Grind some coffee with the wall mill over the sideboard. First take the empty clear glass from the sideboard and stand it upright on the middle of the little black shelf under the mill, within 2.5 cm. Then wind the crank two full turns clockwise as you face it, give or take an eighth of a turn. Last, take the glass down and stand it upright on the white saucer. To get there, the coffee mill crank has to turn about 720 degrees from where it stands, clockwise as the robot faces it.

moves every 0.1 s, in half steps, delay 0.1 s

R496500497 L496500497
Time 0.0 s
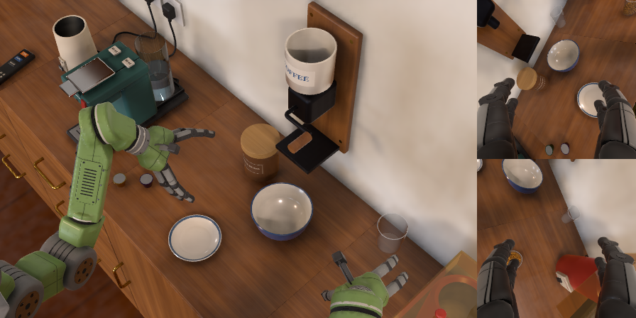C553 R541803394519579558587459527126t518426647i518574647m482574647r482426647e480807328 L457803468565575513469542415126t518574647i518426647m482426647r482574647e388814415

R502500508498490487500t500506500i500495500m500495500r500505500 L486494503505496502500
R508502530496476466500t500510500 L468486512513488504500
R511504544494466452500t500504500i500496500m500496500r500504500 L455482518521482505500
R512506550491462446500t500502500i500496500m500496500r500504500 L449480523523478506500
R513506552487462444500t500501500i500496500m500496500r500504500 L445478525523478506500
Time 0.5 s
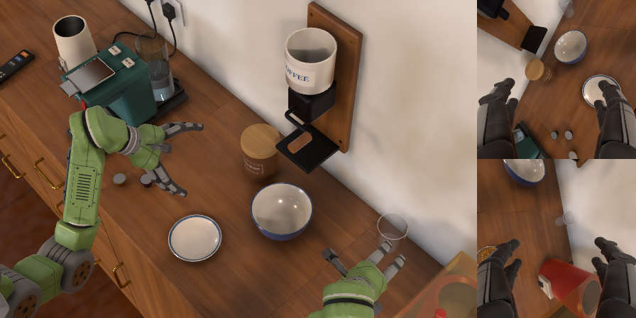C553 R545804404531574560558435550117t518434647i518567647m482567647r482433647e477809331 L447799474559574533478554419126t518574647i518426647m482426647r482574647e386815412

R513506554487462442500i500496500m500496500r500504500 L444476526524478508500
R515506553484464441500t500499500i500499500m500499500r500501500 L445478525524476508500
R515506553482466442500t500508501i500487502m500487502r500513502 L445476525524476508500
R515506553479468441500t500501500i500500499m500500499r500500499 L447478524524478508500
R515506553478468442500t500505501i500492501m500492501r500508501 L448478526524478508500
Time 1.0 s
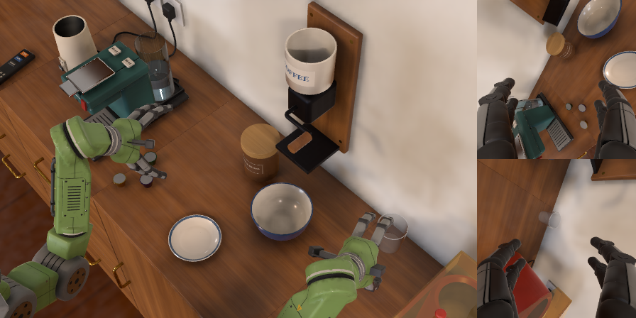C553 R550805419547563561501430572105t518438647i518559648m482559648r482441648e472810336 L433793482545567559490570429126t518574647i518426647m482426647r482574647e384817409

R514506551475470441500t500497499i500506499m500506499r500494499 L452480524523478506500
R514508551473472442500 L454482521521480507500
R513506554473472442500 L462486517519484506500
R513506554470474441500 L470488513513486504500
R513506549469478442500 L479492508508490503500
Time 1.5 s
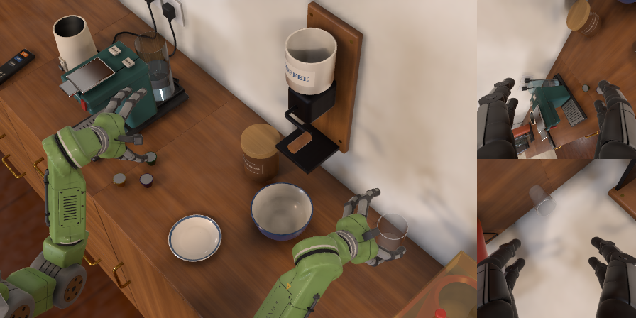C553 R555806432561552560456459580111t518436647i518563647m482564647r482437647e468809342 L423789488532558574496579439126t518574647i518426647m482426647r482574647e382819406

R513506547469480446500
R512506541472484454500
R510504533477488462500
R503504519483492475500
R500500504
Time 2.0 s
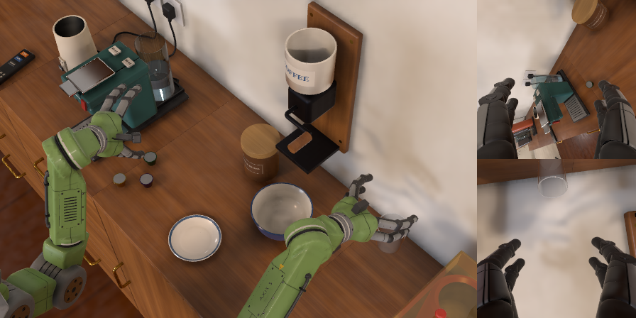C553 R558807443570541558437499577112t518436647i518564647m482564647r482436647e467807347 L422788488531558576496580441126t518574647i518426647m482426647r482574647e382819406

hold
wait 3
L498500496
R496502493 L496500493
hold
hold
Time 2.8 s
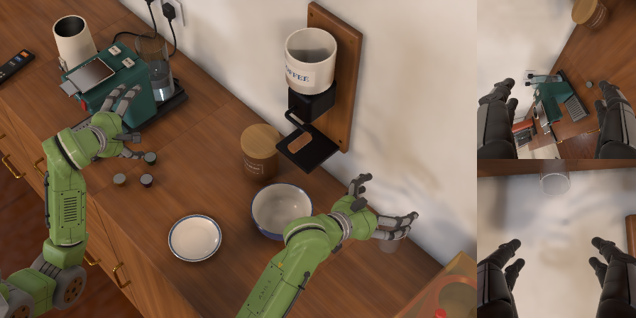C553 R558807443570541558436500577112t518436647i518564647m482564647r482436647e467807347 L422788488531558576496580440126t518574647i518426647m482426647r482574647e382819406

hold
hold
hold
R498508496e513494512 L496508497e510508506
R498522496e513508512 L496522497e510522506
R498538496e513524512 L498538496e510538506
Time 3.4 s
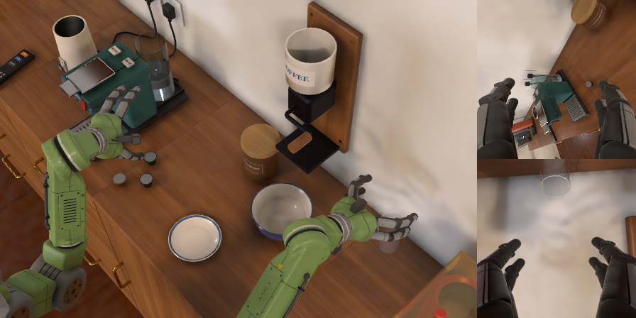C553 R558810442570541558436500577112t518436647i518564647m482564647r482436647e467810347 L422791488531558576496580441126t518574647i518426647m482426647r482574647e382821406

R498548496e512530510 L499548498e509546504
R498558496e508532507 L499558498e506552499
R498552496e511528508 L498552496e507546501
R497544495e512526510 L497544495e508542503
R497538495e512526510 L498540496e510540506
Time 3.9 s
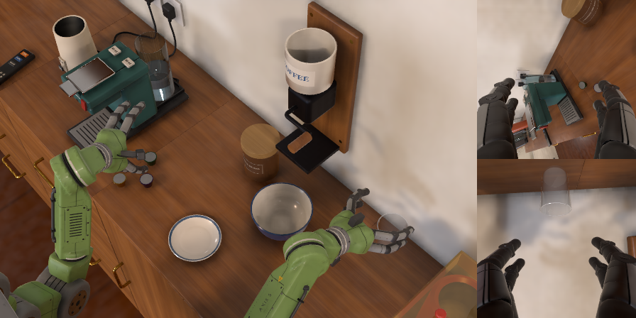C553 R558823443570541558436500577112t518436647i518564647m482564647r482436647e467822347 L422804488531558576496580441126t518574647i518426647m482426647r482574647e382834405

R497540495e512526510 L498540496e511540508
R498540496e512524510 L498540496e511540508
R498540496e512524510 L498540496e510538506
R498534496e513522512 L499534498e511534508
R498522496e513518513 L498522496e513526513
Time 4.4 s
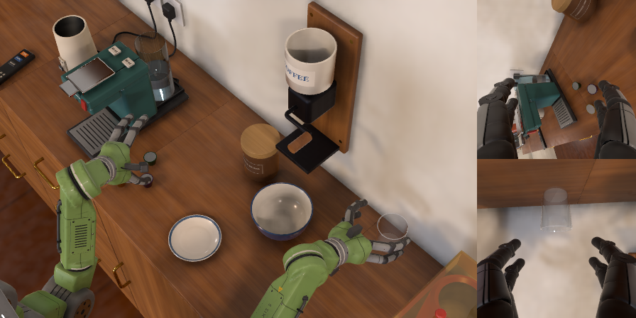C553 R558834442570541558436500577112t518436647i518564647m482564647r482436647e467832347 L422815488531558576496580440126t518574647i518426647m482426647r482574647e382845405

L498508496
hold
hold
hold
hold
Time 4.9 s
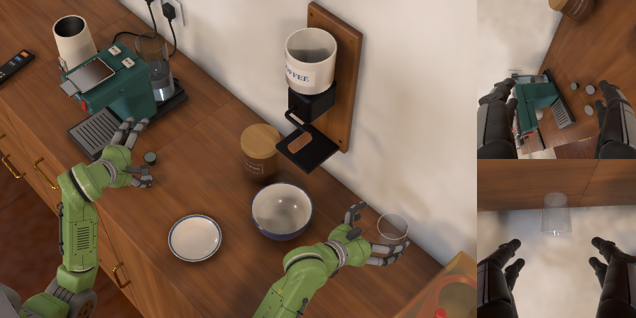C553 R558834442570541558436500577112t518436647i518564647m482564647r482436647e467834347 L422816488531558576496580441126t518574647i518426647m482426647r482574647e382846406

R506518504t500505500i500498500m500498500r500502500
R516536510t500506500i500496499m500496499r500504499
R521548514
R523548515501500497500i500496500m500496500r500504500
R520546513t500501500i500495500m500495500r500505500
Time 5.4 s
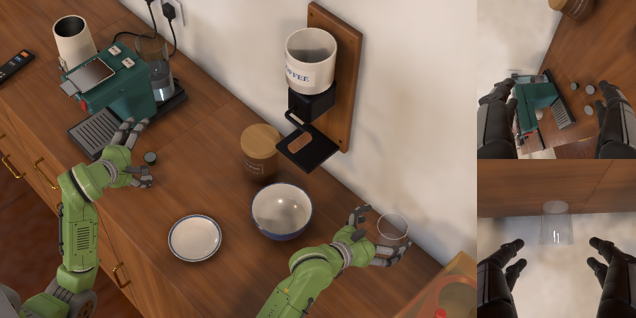C553 R563845447571541558437500577101t518442647i518559647m482559647r482441647e469832349 L422816488531558576496580440126t518574647i518426647m482426647r482574647e382846406

R516536510t500501500i500495500m500495500r500505500
R512528505t500502500i500495500m500495500r500505500
R508522503t500503500i500495500m500495500r500505500
R504514498t500503500i500495500m500495500r500505500
Rt500503500i500495500m500495500r500505500
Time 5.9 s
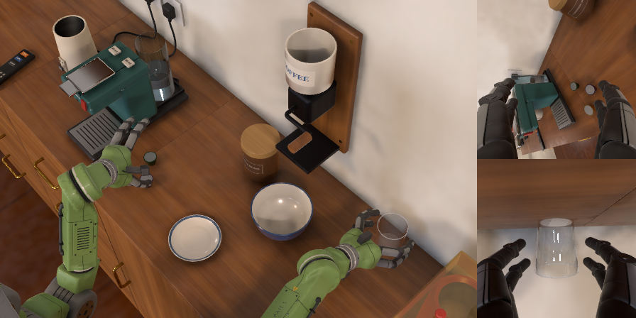C553 R566851449571540558436500577090t518446647i518551646m482551646r482449646e471828351 L422816488531558576496580440126t518574647i518426647m482426647r482574647e382846406

Rt500504500i500495500m500495500r500505500
Rt500504500i500495500m500495500r500505500
Rt500504500i500495500m500495500r500505500
Rt500504500i500495500m500495500r500505500
Rt500504500i500495500m500495500r500505500
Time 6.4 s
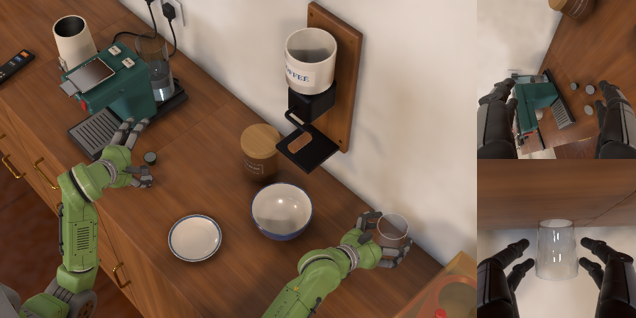C553 R566851449571540558436500577078t518451647i518545646m482545646r482455646e471828351 L422816488531558576496580440126t518574647i518426647m482426647r482574647e382846406

Rt500504500i500495500m500495500r500505500
Rt500504500i500495500m500495500r500505500
Rt500504500i500495500m500495500r500505500
Rt500505500i500495500m500499500r500501500
Rt500505500i500495500m500501500
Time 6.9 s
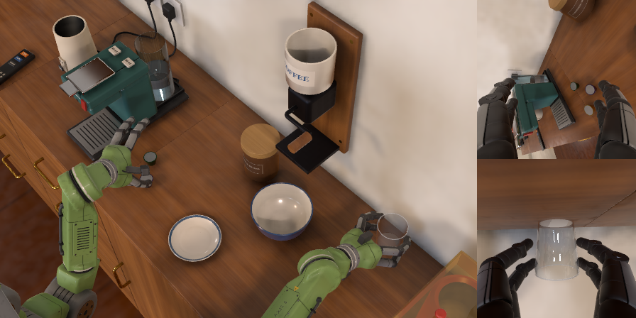C553 R566851449571540558436500577065t518457647i518538647m482540647r482460647e471828351 L422816488531558576496580440126t518574647i518426647m482426647r482574647e382846406

Rt500505500i500501500m500501500
Rt500505500i500501500r500501500
Rt500505500r500501500
Rt500501500
Rt500504499i500491499m500491499r500508499
Rt500510498i500482497m500483498r500516498
Rt500515497i500477495m500477496r500522496
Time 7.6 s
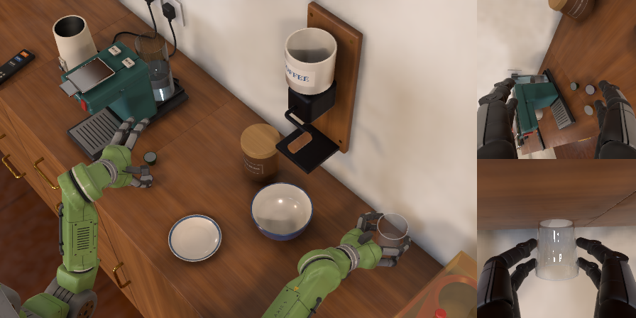C553 R566851449571540558436500577057t518464646i518536646m482539646r482461646e471828351 L422816488531558576496580440126t518574647i518426647m482426647r482574647e382846406

Rm500479496
hold
Ri500480496
Rm500480497
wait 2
R494480492500498500500
R489462487500496500500
R477450476500496500500
R459446462500494500500
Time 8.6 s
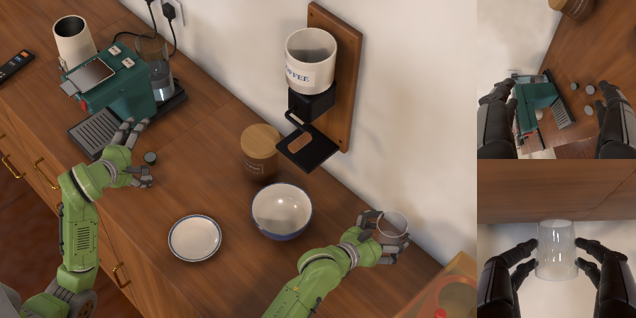C553 R564845447569541560435500576057t518464646i518536646m482539646r482461646e470831349 L422816488531558576496580440126t518574647i518426647m482426647r482574647e382846406

R439440459500492500500
R427438465500490500500
R417438486500490500500
R411442506500490500500
R407446524500490500500
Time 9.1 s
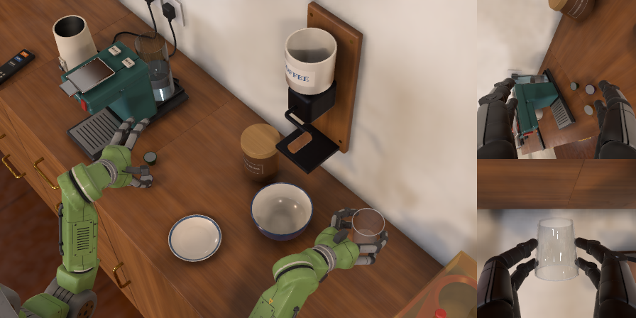C553 R545829442564540565429500570057t518464646i518536646m482539646r482461646e462839344 L422816488531558576496580441126t518574647i518426647m482426647r482574647e382846406

R409452532500490500500
R409450537500490500500
R409452537500490500500
R411452540500490500500
R414456543500490500500
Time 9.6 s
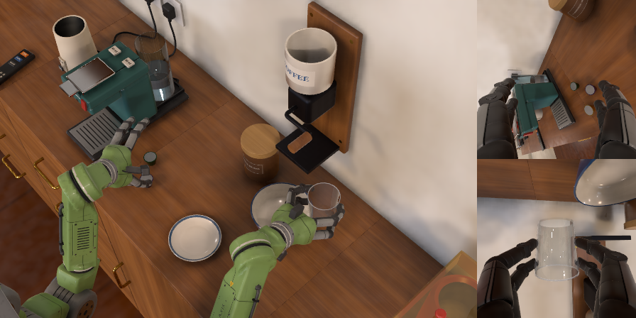C553 R519815454557540571422500563057t518464646i518536646m482539646r482461646e455836351 L422816488531558576496580440126t518574647i518426647m482426647r482574647e382846406

R425464547500490500500
R439472548500492500500
R454480547501492502500
R464486545501494502500
R477492538500496500500
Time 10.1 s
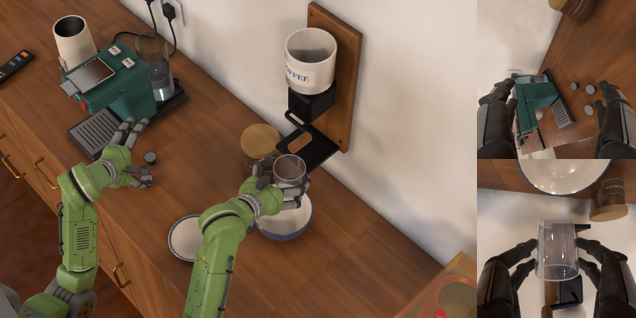C553 R505809467553541575418500558057t518464646i518536646m482539646r482461646e450830359 L422816488531558576496580440126t518574647i518426647m482426647r482574647e382846406

R485496528502496499500
R493498513
R496500502500498500500
hold
hold
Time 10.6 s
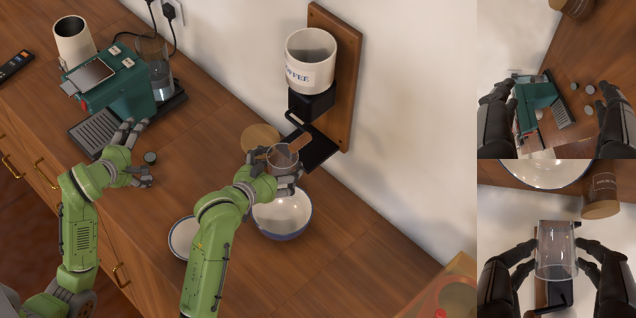C553 R504809471552541575417500556057t518464646i518536646m482539646r482461646e450827362 L422816488531558576496580440126t518574647i518426647m482426647r482574647e382846406

hold
hold
R514500515
R530500537
R539498552
R541500555
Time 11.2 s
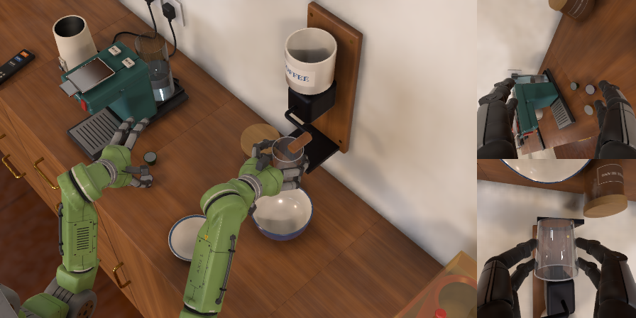C553 R509809479552541575417500556057t518464646i518536646m482539646r482461646e452821366 L422816488531558576496580441126t518574647i518426647m482426647r482574647e382846406

R540498554
R538500548
R530500538
R522502527
R513508512
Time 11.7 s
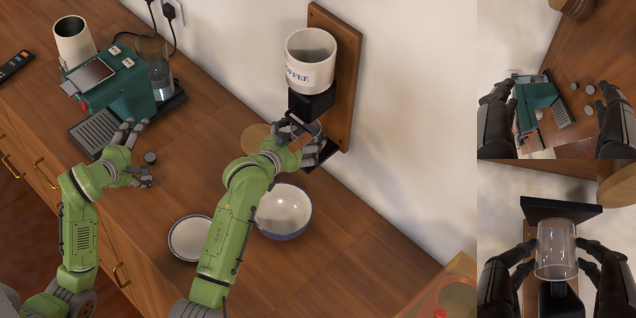C553 R520810493552541575418500557057t518464646i518536646m482539646r482461646e457803373 L422816488531558576496580440126t518574647i518426647m482426647r482574647e382846406

R504514498
R500510491
hold
hold
R496502487500502500500
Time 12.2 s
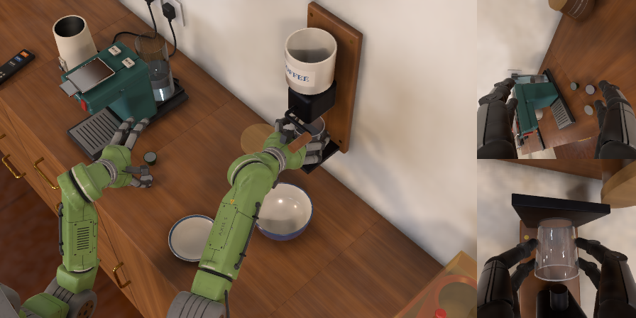C553 R520811494552540576417500556057t518464646i518536646m482539646r482461646e458801374 L422816488531558576496580440126t518574647i518426647m482426647r482574647e382846406

hold
R496500488500500500500
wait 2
R496502488t500510499i500485498m500485498r500516498
R496504488t500504500i500495500m500495500r500505500
Rt500499500i500501500m500501500r500499500
Rt500499500i500501500m500501500r500499500
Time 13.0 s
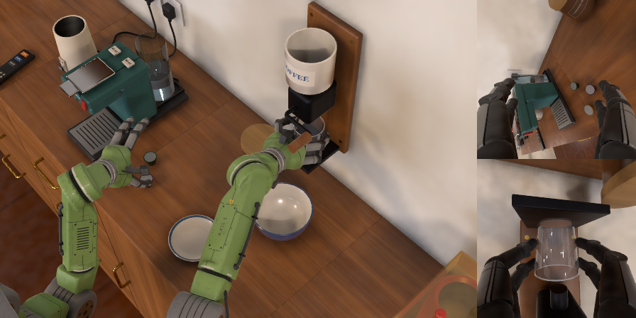C553 R520811494552540575418500557059t518463647i518538647m482540647r482460647e458801374 L422816488531558576496580441126t518574647i518426647m482426647r482574647e382846406

Rt500498500i500502500m500502500r500498500
Rt500498500i500502500m500502500r500498500
Rt500494500i500506500m500505500r500495500
Rt500490500i500510500m500509500r500491500
Rm500507500r500494500
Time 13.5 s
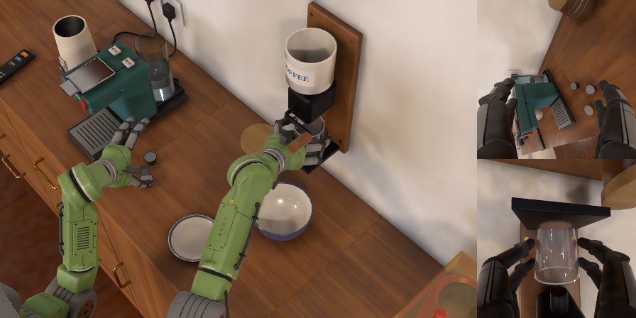C553 R520812494552541575418500557076t518454647i518546647m482547647r482453647e458801374 L422816488531558576496580440126t518574647i518426647m482426647r482574647e382846406

R495498485m500504500r500496500
R486496471
R470496453
R455496433
R446496420500502500500
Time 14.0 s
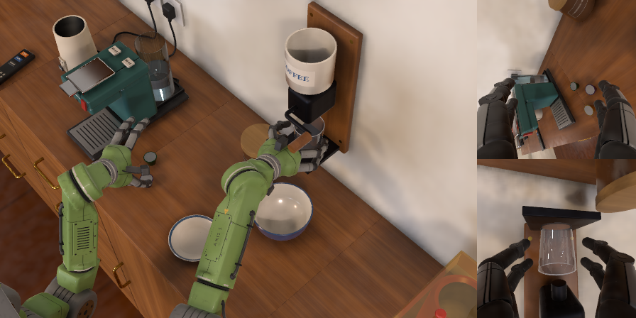C553 R513811484552541575418500557082t518451647i518549647m482549647r482451647e455814369 L422816488531558576496580440126t518574647i518426647m482426647r482574647e382846406

R440492412500510500500
R436486412500516500500
R439476419499520498500
R445466427499522498500
R454456440498520501500
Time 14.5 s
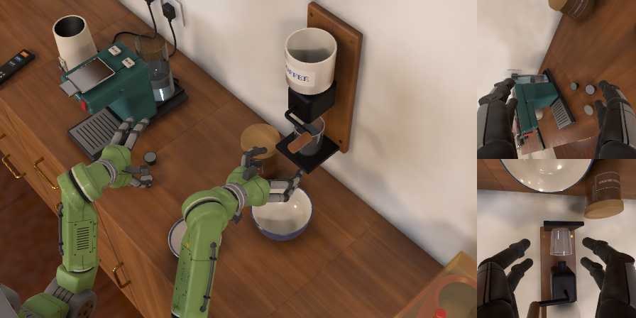C553 R500806464561540568426500567082t518451647i518549647m482549647r482451647e444829361 L422816488531558576496580440126t518574647i518426647m482426647r482574647e382846406

R464450455498518501500
R474452471500514500500
R483460479500510500500
R489474487500506500500
R496486491500504500500
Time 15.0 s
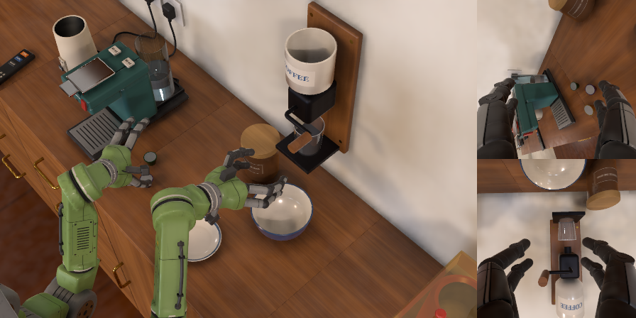C553 R494796457568540561433500574082t518451647i518549647m482549647r482451647e440825364 L422816488531558576496580440126t518574647i518426647m482426647r482574647e382846406

hold
R497498495
hold
hold
R507482492t500504500i500497500m500497500r500503500
R518462487t500506500i500495500m500495500r500505500e523478520 Le507498505
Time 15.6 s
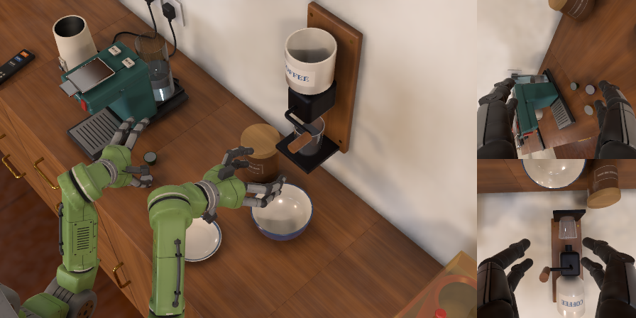C553 R494794456569540561434500575081t518452647i518548646m482549647r482451647e440824365 L422816488531558576496580440126t518574647i518426647m482426647r482574647e382846406

R523452484i500495500
R526454485i500495500m500495500r500505500
R532456493t500503500i500495500m500495500r500505500
R538462504t500504500i500495500m500495500r500505500
R541472515t500504500i500495500m500495500r500505500
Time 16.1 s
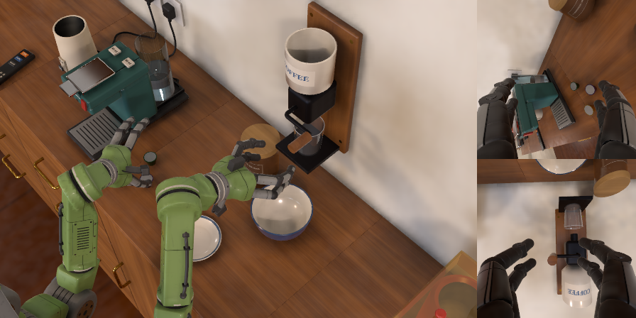C553 R501783455569540560434500575067t518458647i518542646m482542647r482458647e446816369 L422816488531558576496580440126t518574647i518426647m482426647r482574647e382846406

R542484521t500505500i500495500m500495500r500505500
R537494524t500505500i500495500m500495500r500505500
R530498521t500505500i500495500m500495500r500505500
R523500515t500505500i500495500m500495500r500505500
R516502510t500505500i500495500m500495500r500505500
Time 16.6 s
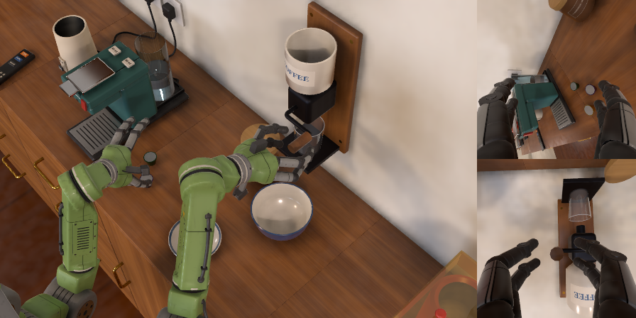C553 R511780462569541560434500575053t518466647i518535647m482535647r482465647e451810372 L422816488531558576496580440126t518574647i518426647m482426647r482574647e382846406

R506500504t500505500i500495500m500495500r500505500
Rt500505500i500495500m500495500r500505500
Rt500505500i500495500m500495500r500505500
Rt500505500i500495500m500495500r500505500
Rt500505500i500495500m500495500r500505500
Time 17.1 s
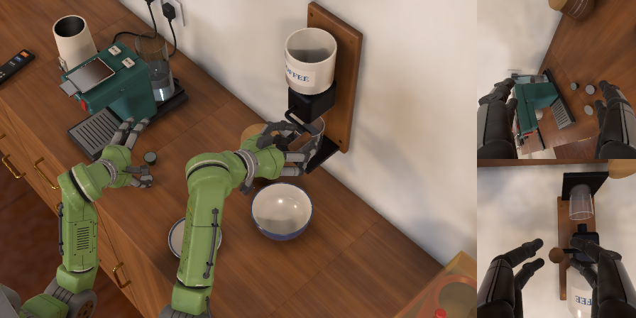C553 R513780463569541561434500575038t518474647i518527647m482528647r482472647e451809372 L422816488531558576496580440126t518574647i518426647m482426647r482574647e382846406

Rt500505500i500495500m500495500r500505500
Rt500505500i500495500m500495500r500505500
Rt500505500i500495500m500495500r500505500
Rt500505500i500495500m500495500r500505500
Rt500505500i500495500m500495500r500505500
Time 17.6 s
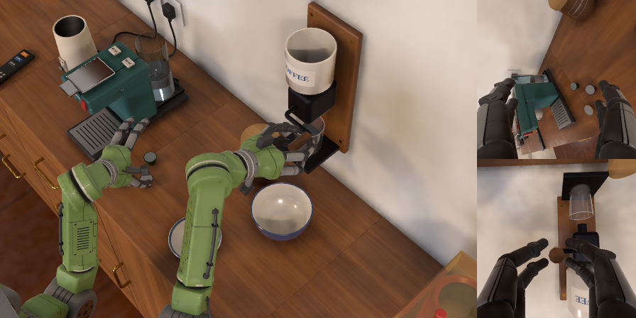C553 R513780463569540561434500575023t518482647i518520647m482520647r482480647e451809372 L422816488531558576496580440126t518574647i518426647m482426647r482574647e382846406

Rt500505500i500495500m500495500r500505500
Rt500505500i500495500m500495500r500505500
Rt500505500i500495500m500495500r500505500
Rt500505500i500495500m500495500r500505500
Rt500505500i500495500m500494500r500505500
